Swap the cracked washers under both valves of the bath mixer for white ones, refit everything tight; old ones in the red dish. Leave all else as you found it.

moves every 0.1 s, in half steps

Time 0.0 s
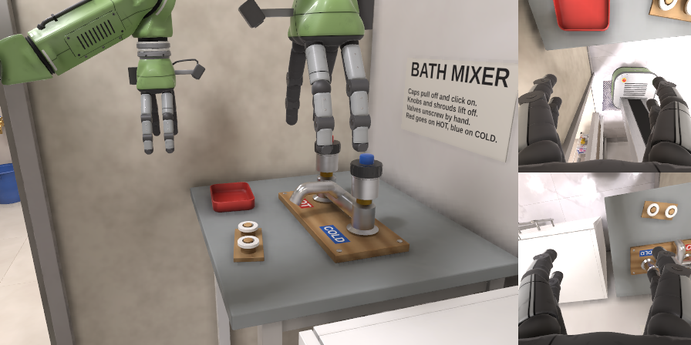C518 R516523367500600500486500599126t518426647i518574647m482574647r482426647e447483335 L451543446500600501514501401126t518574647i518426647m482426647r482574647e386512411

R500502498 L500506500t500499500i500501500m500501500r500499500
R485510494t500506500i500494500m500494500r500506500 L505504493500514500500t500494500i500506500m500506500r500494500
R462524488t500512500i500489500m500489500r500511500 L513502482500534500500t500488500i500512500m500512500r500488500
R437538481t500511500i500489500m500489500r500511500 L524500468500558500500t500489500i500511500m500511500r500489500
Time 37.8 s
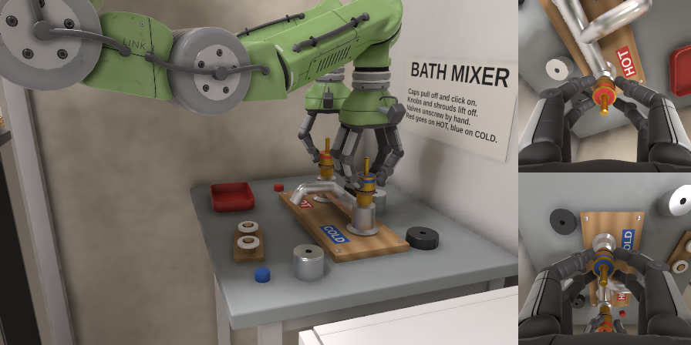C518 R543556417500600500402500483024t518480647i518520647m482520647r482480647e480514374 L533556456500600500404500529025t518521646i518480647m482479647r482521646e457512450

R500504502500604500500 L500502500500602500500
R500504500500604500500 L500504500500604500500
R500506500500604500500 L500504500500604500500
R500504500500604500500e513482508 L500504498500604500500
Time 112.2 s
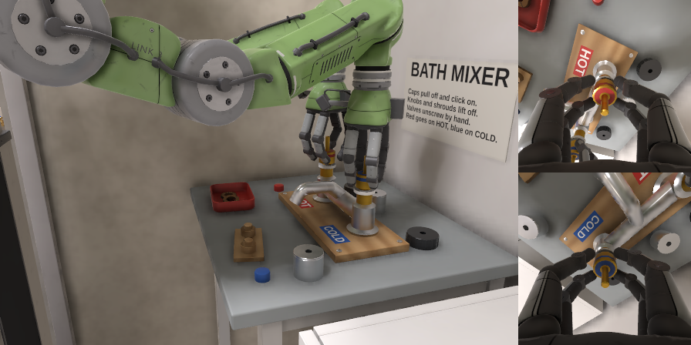C518 R543556417500600500536500593024t518480647i518520647m482520647r482480647e481516375 L533556456500600500574500567024t518520647i518479647m482479647r482520647e458514450

R500506500500396500500 L500504498500396500500
R500504500500396500500 L502502500500396500500
R500506500500396500500 L500506498500396500500
R500502500500396498500 L500504498500396500500
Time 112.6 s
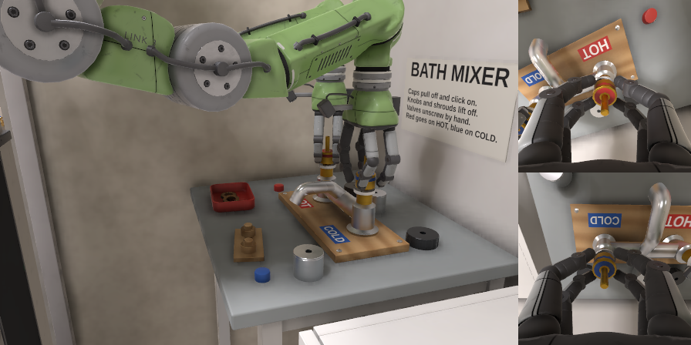C518 R543556417499600500462500592024t518480647i518520647m482520647r482480647e480512375 L533556456500600500508500600024t518520647i518480647m482480647r482520646e457511450

R500502500500396498500 L500504500500396500500
R500504500500396500500 L500502500500396500500
R500504500500396500500 L500502500500396500500
R500504500500396500500e505470503 L500504498500396500500e504466501
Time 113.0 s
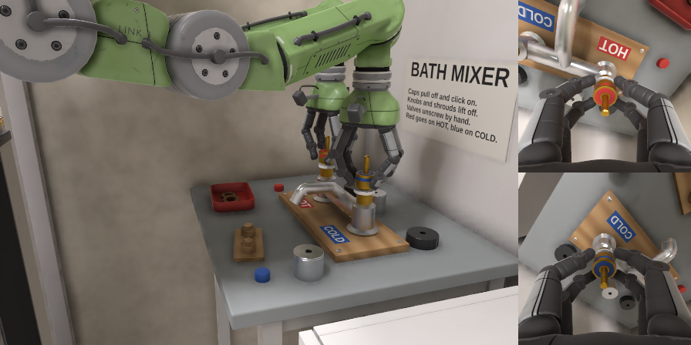C518 R543556417500600500409500540024t518480647i518520647m482520647r482480647e480509374 L533556456500600500437500577024t518520647i518480647m482480647r482520646e457506450

R500504500500396500500e507478505 L500504500500396500500e506478501
R500502500500396500500 L500504500500396500500
R500502500500396500500 L500502500500396500500e506480501
R500502500500396500500 L500502498500396500500
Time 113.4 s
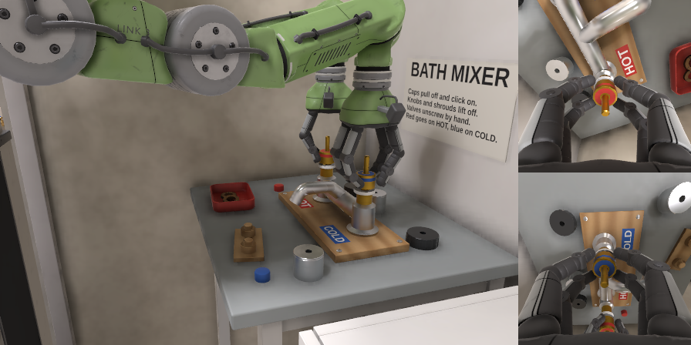C518 R543556417500600500406500466024t518480647i518520647m482520647r482480647e480508374 L533556456500600500401500512024t518520647i518480647m482480647r482520646e457506450

R500504500500396500500 L500504498500396500500e506482501
R500504500500394500500 L500502498500394500500
R498504500500394500500 L500504500500394500500e506482501
R500502500500396500500 L500502500500396500500
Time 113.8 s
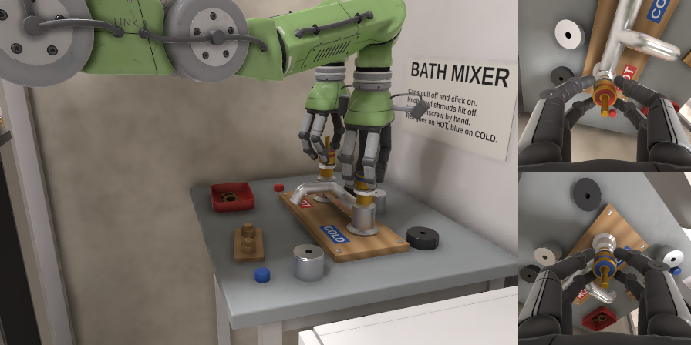C518 R543556417500600500456500410024t518480647i518520647m482520647r482480647e480504374 L533556456500600500420500440024t518520647i518480647m482480647r482520646e457506450

R500504500500396500500 L500502500500396500500e506480501
R500502500502396500500e502472502 L498502498500396500500e506480499
R498502500502400500500e502484502 L500504498500400500500e506484499
R500502500500416500500 L500504498500414500500
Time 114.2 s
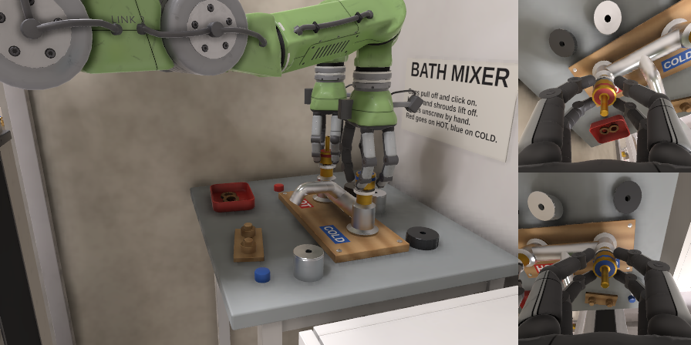C518 R543556417500600500529500404024t518480647i518520647m482520647r482480647e479503374 L533556456500600500482500402024t518520647i518480647m482480647r482520646e456506450

R500502500500436500500 L500502500502434500500
R500502500500464500500 L500502500502464500500
L500504498500488500500
hold
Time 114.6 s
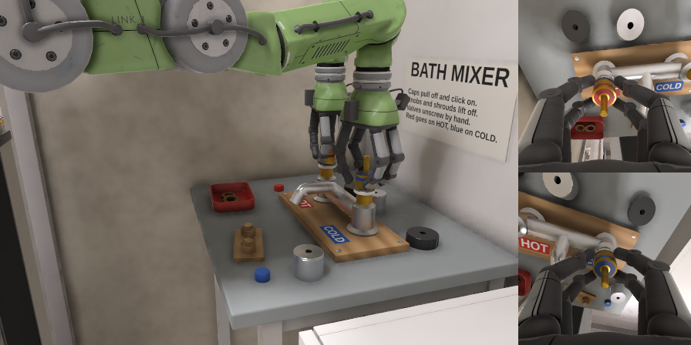C518 R543556417500600500556500417024t518480647i518520647m482520647r482480647e479502374 L533556456500600500513500401024t518520647i518480647m482480647r482520646e456505450

L500502500
hold
hold
L498502500
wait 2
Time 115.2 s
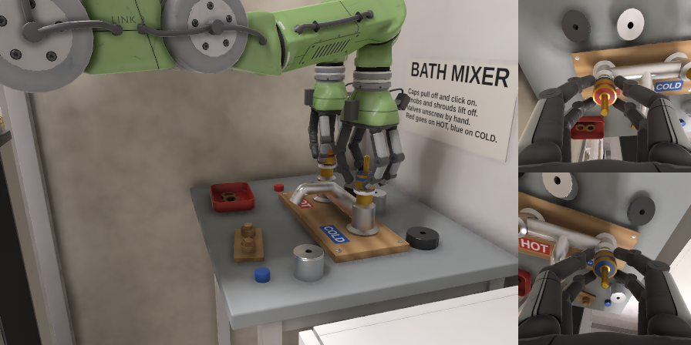C518 R543556417500600500556500417024t518480647i518520647m482520647r482480647e479502374 L533556456500600500513500401024t518520647i518480647m482480647r482520646e456505450

Rt500501500i500499500m500499500 L500502498t500499500i500501500
Rt500506500i500495500m500494500r500505500 Lt500495500i500505500m500505500r500495500
Ri500495500 Lt500495500i500505500
Rt500506500i500495500m500494500r500505500 Lt500495500i500505500m500505500r500495500
Rt500506500i500494500m500494500r500505500 Lt500495500i500505500m500505500r500495500
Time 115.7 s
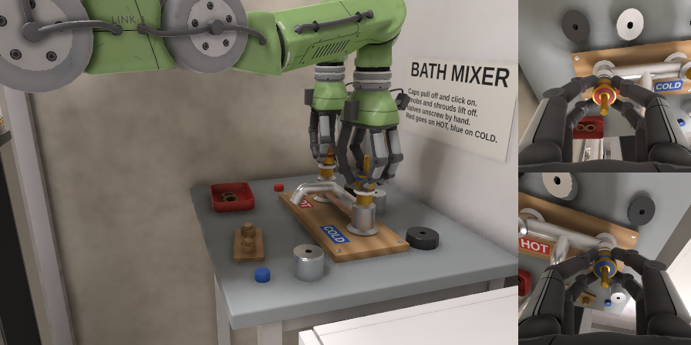C518 R543556417500600500556500417015t518486647i518516647m482515647r482484647e479502374 L533556456500600500513500401015t518515647i518484647m482484647r482516647e456505450

Rt500501500i500499500m500494500r500505500 Lt500499500i500506500m500505500r500495500
Rm500499499r500505500 Li500501500m500501500r500495500
Rt500499499r500506500 Lt500496498i500505498m500505498r500496498
Rr500507499 Lt500489496i500512495m500512495r500490495
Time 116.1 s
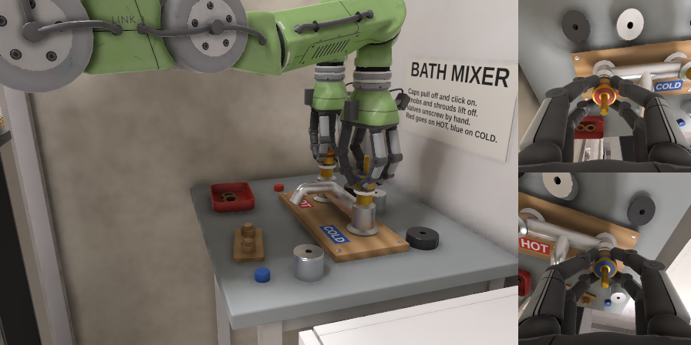C518 R543556417500600500556500417014t519486647i518516647m482515647r482488648e479502374 L533556456500600500513500401012t518514647i518486647m482487647r482512647e456505450

Rr500507499 Lt500488495i500516493m500515493r500487493
Rt500502499i500497499m500497499r500504498 Lr500488495
Rt500507497i500489496m500490496r500511495 Lm500512495
Rt500512496i500482493m500482493r500519491
Rt500514494i500479490m500479490r500522488
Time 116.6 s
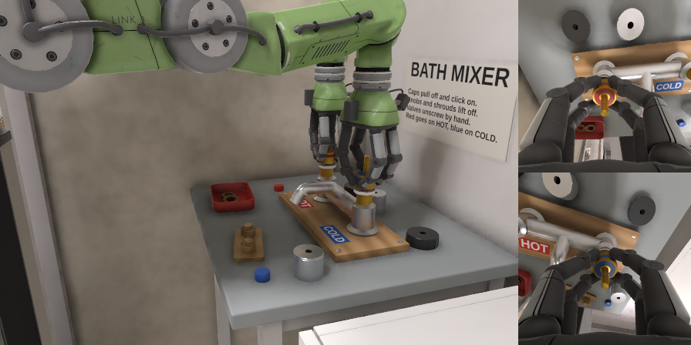C518 R543556417499600500556500417009t519488646i518513646m482513646r482490647e479502374 L533556456500600500513500401008t519511646i518488646m482489646r482511646e456505450

Rt500508497i500487495m500487495r500516493
R500502500500514498500i500487495e505474503 L500500500500516500500e508488501
R500502500500540498500 L500500500500540500500
R500502500500568500500t499508496i500486494m500486494 L500500498500568500500
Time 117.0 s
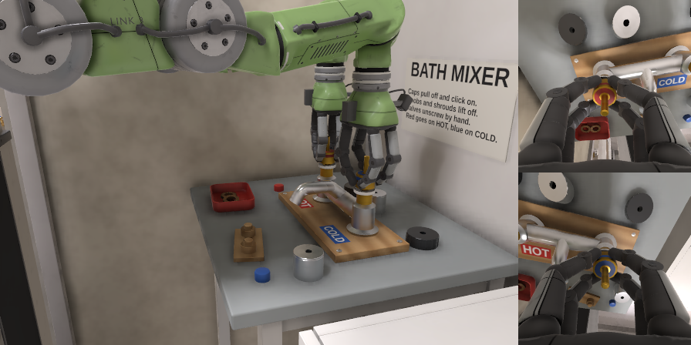C518 R543556417500600500545500410008t519489646i518513646m482512646r482491647e479502374 L533556456500600500499500400008t519511646i518488646m482489646r482511646e456507450

R500502500500590500500i500487494m500487494 L500502498500590500500
R500502500500600500500 L500502498500602500500
R500502500500604500500t499509496i500485493m500485493r500517492 L500500498500604500500t499490496i500515493m500513494r500486494
R500502500500606500500t499510496i500483493m500483493r500519491 L500502498498604500500t499489495i500517492m500515493r500484493
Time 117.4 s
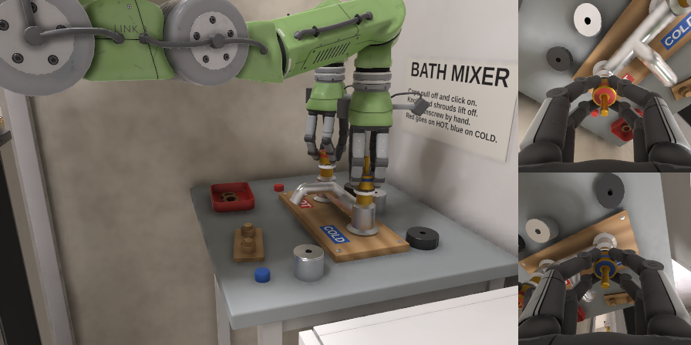C518 R543556417499600500477500403008t519489646i518513646m482512646r482491647e480506374 L533556456500600500435500424007t519511646i518488646m482489646r482511646e457510450

R500502498500606498500t499512495i500481492m500482492r500521490 L500502498498604500500t499488495i500519491m500517492r500483492
R500502498500604498500 L500500498500606500500
R498502500500604500500r500520490 L500500498500606500500
R498502498500604500500 L500500498500604500500
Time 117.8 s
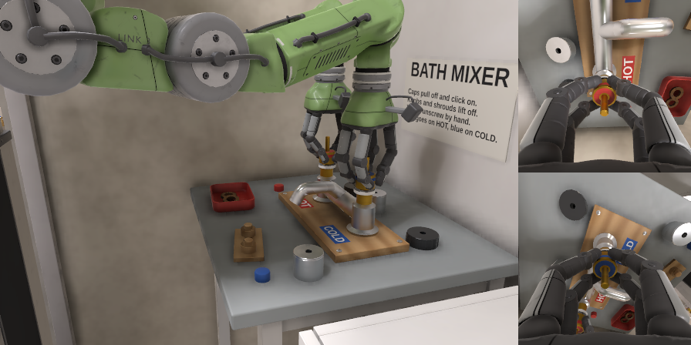C518 R543556417500600500416500446008t519489646i518512646m482512646r482491647e480510374 L533556456500600500400500490006t519510646i518488646m482489646r482510646e457513450

R498502498500606500500 L500500498500604500500
R498502500500606500500 L500500498500606500500
R498502500500604500500 L500500498500606500500
R498502500500604500500 L500500498500604500500
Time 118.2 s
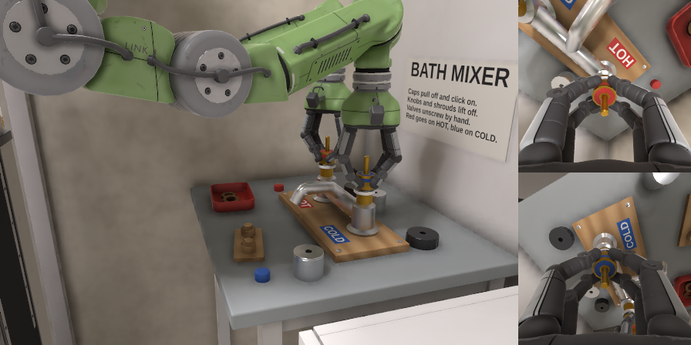C518 R544556417500600500402500520008t519489646i518512646m482512646r482491647e480515374 L533556456500600500422500562006t519510646i518488646m482489646r482510646e458517450

R498502500500604502500 L498500498500604500500
R498502500500604502500 L498500498500604500500
R498502500500606500500 L500500498500604500500e510472502
R498502500500606500500 L498500498500606500500
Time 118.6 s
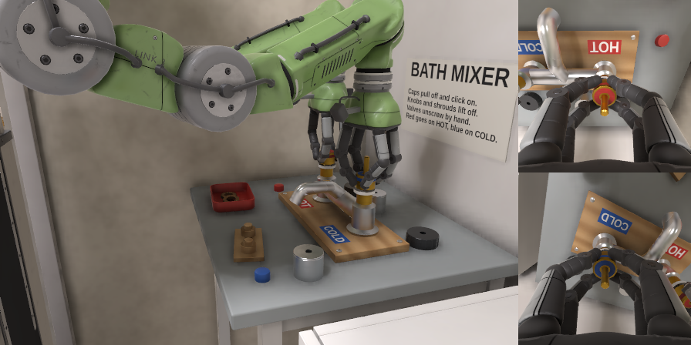C518 R544556417500600500444500583008t519489646i518512646m482512646r482491647e481519375 L533556456500600500486500599006t519510646i518488646m482489646r482510646e458519450

R498502500500604500500e513480508 L498500498500606500500e512470502
R498502500500604500500e511470506 L498502498500606500500e512470502
R498502500500606500500 L498500498500604500500e508466501
R498502500500606500500e511474508 L498500498500604500500i501518491m501516492r501482491
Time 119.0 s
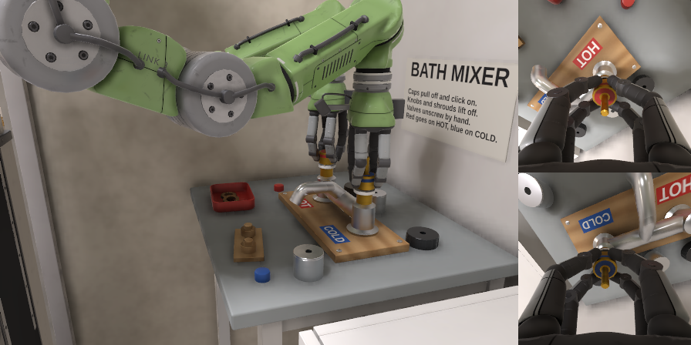C518 R544556417500600500516500599007t519489646i518512646m482512646r482491647e481520375 L533556456500600500559500581006t519510646i518489646m482490646r482511646e458519450

R498502502500606500500e511468506 L498500498500606500500e512474502
R498502502500604500500e509464507 L498500500500606500500i501518491m501516492r501483491e510470502
R498502502500604500500 L498500500500604500500i501518491m501516492r501483491
R498502502500594500500 L498500500500594500500i501518491m501516492r501483491e510470502
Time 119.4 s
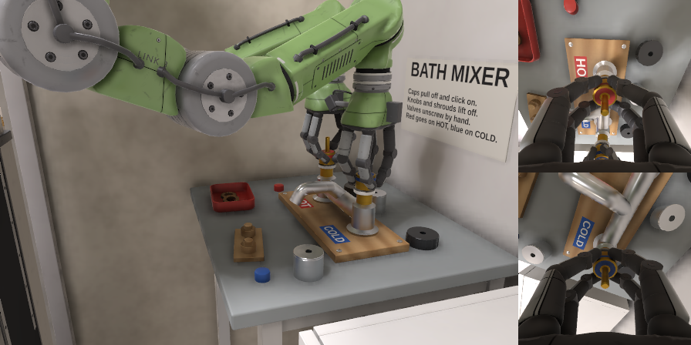C518 R543556417500600500580500560007t519489646i518512646m482512646r482491647e481520375 L533556456500600500598500517006t519511646i518489646m482490645r482511646e458519450

R498502502500578500500 L500500500500578500500i501518492m501516493r501482492
R500502502500550500500 L500500500500552500500i501518492m501516493r501482492
R500502502500522500500t499510495i500484492m500483492r500517492 Li501518492m501516493r501482492
Rt499512494i500482491m500482491r500519490 Lt498492497i501513495m501510496r501488495
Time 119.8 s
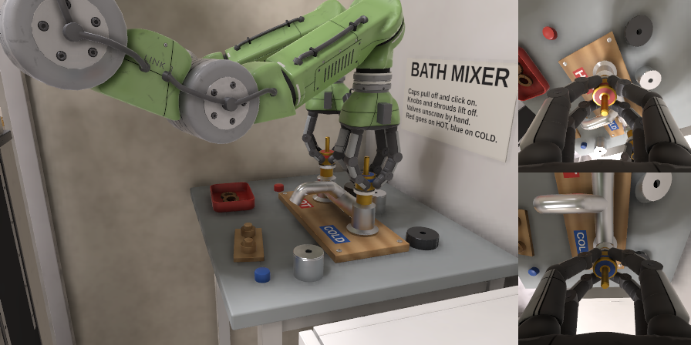C518 R543556417499600500597501524007t519489646i518512646m482512646r482491647e482522376 L533556456500600500598500478006t519511646i518489646m482490646r482511646e458520450

Rt499508496i500487494m500487494r500513494 Li501513495m501510496r501488495
Rr500514493 Li501513494m501511495r501488494
Rr501513494 Lt499491496i502513494m502511495r502488494
Rr501514494 Li502513494m502511495r502488494
Li502513494m502511495r502488495
Li502513494m502511495r502488495
Li502513494m502511495r502488495
Li502513494m502511495r502488495
Li502513494m502511495r502488495
Rt500506498i500491497m500491497r500510496 Lt499494497i501509496m501508497r501491496
Rt500502499i500497499m500497499r500503499 Lt500498499i500503499m500502499r500497499
Rt500499500i500501500m500501500r500499500 Lt500501500i500499500m500499500r500501500
Rt500499500i500501500m500501500r500499500 L500500500t500501500i500499500m500499500r500501500
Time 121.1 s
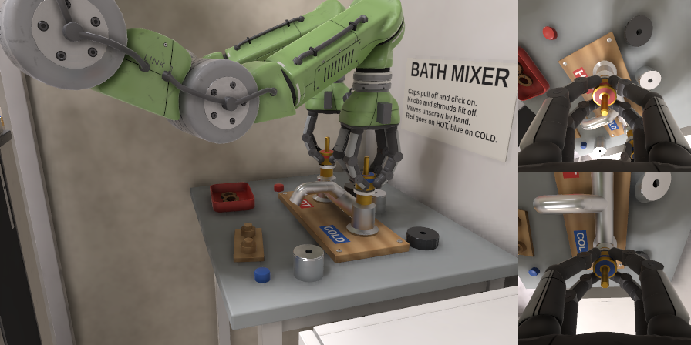C518 R543556417500600500597500524011t519488646i518514647m482513647r482489647e482522376 L533556456500600501598500478009t519512647i518487647m482488646r482512646e458519450

R500502502500498498500t500498500i500501500m500502500r500498500 Lt500502500i500498500m500498500r500502500
R500504502500496500500t500498499i500502499m500502499r500498499 L500502500498496500500t500502500i500498500m500498500r500502500
R500506502500488500500t499494500i500506499m500506499r500493499 L500502500498488500500t499506499i500494499m500494499r500506499
R500506502500468500500t499493500i500506499m500506499r500491498e507460503 L500504500500468500500t499507499i500493499m500493499r500507499e510472502
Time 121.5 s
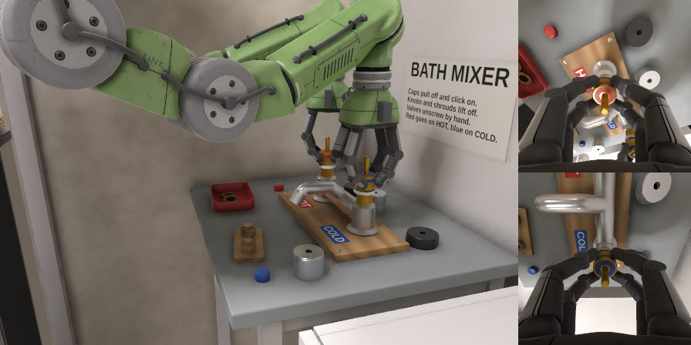C518 R543556417500600500596500528017t519484646i518517646m482516646r482486647e482522376 L533555456500600500598500482016t519516647i518484647m482484647r482516646e459519450

R500506500500444500500m500506500r500491499 L500506498500444500500i500495500r500507500
R500506500500420500500t500499501i500501501m500502501r500496500 L500506498500420500500t500502500i500498500m500498500r500502500
R500508500500404500500m500500501r500500501 L498508498500404500500t500499501r500500501
R500506500500398500500t500501500 L500506500500398500500
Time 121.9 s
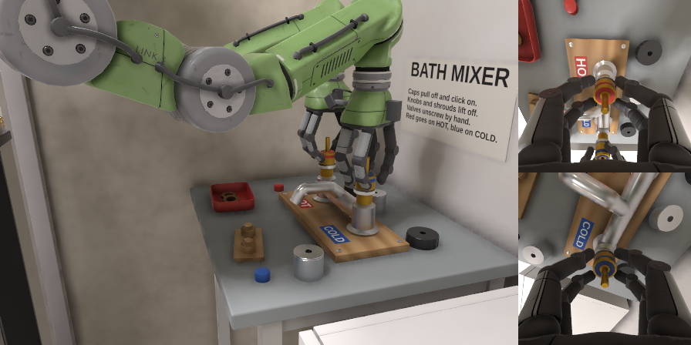C518 R543556417500600500568500574025t518480647i518521647m482521647r482478646e481518375 L533556456500600500594500535025t518521646i518480646m482480646r482521646e458517450

R500504500500396500500i500499500m500499500 L500506498500396500500
R500504500500396498500 L502504498500396500500
R500506500500396498500 L500504500500396500500
R500504500500396500500 L500502500500396500500
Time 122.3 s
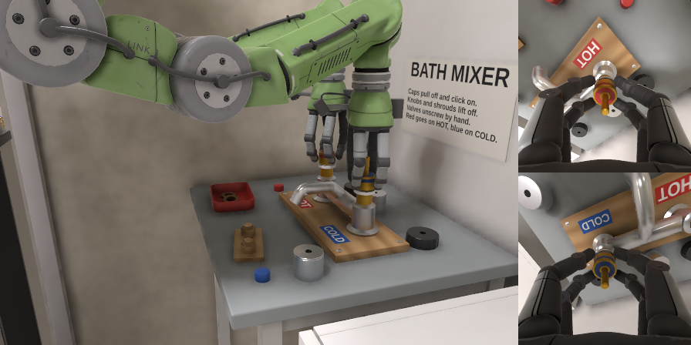C518 R543556417500600500499500600024t518480646i518520647m482520647r482480647e480515375 L533556456500600500544500590024t518520647i518480646m482480646r482520647e457512450

R500504500498396500500 L500502500500396500500
R500504500500396500500 L500504498500396500500m500500501
R500504500500396500500 L500504498500396500500
R502502500500396500500e507468503 L500502500500396500500e506468501
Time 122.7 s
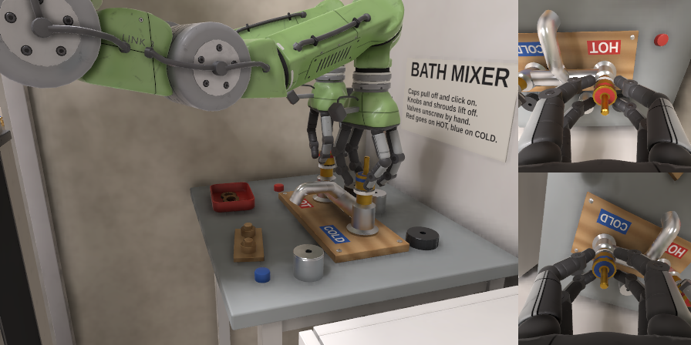C518 R543556417500600500430500571024t518480646i518520647m482520647r482480647e480512374 L533556456500600500470500595024t518520647i518480646m482480647r482520647e456508450

R500504500500396500500 L500502500500396500500
R500504500500396500500 L500504500500396500500e506478501
R500504500500396498500 L500504498500396500500
R500502502500396498500 L500502500500396498500e506480501
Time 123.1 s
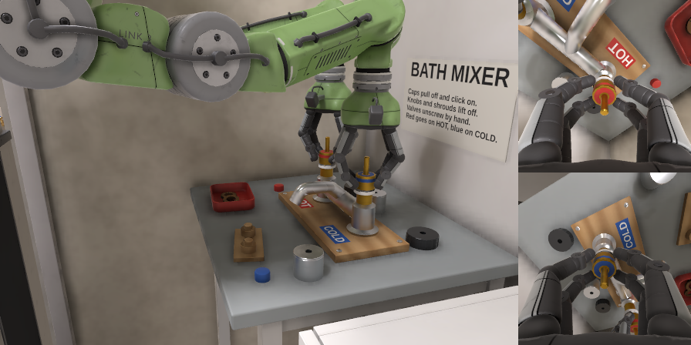C518 R543556417500600500400500503024t518480646i518520647m482520647r482480647e480509374 L533556456500600500412500548024t518520647i518480646m482480647r482520647e457507450

R500502500500396500500e505468503 L498502500500396500500e506482501
R500502500500396500500e507478503 L500504500500396500500e508480501
R500504500500396500500e507482503 L500504498500396500500e508476501
R500504500500396500500e507482505 L500502498500394500500e506476501
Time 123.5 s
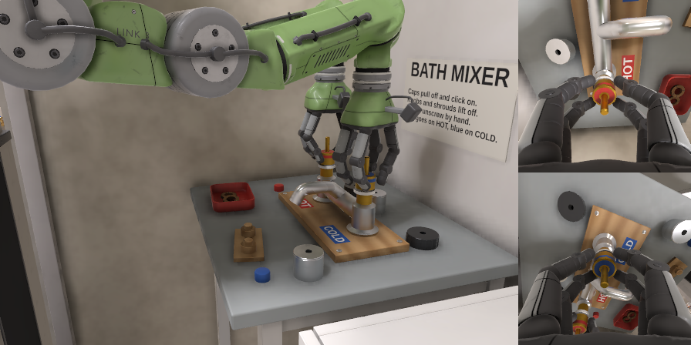C518 R543556417500600500425500434024t518480646i518520647m482520647r482480647e480509374 L533556456500600500403500474024t518520647i518480646m482480647r482520647e456507450

R500502500500396500500 L500502498500396500500e506480501
R500502500500394500500 L500502500500396500500
R500502500500394500500 L500502500500396500500e506476501
R498504500500396500500 L498504500500394500500
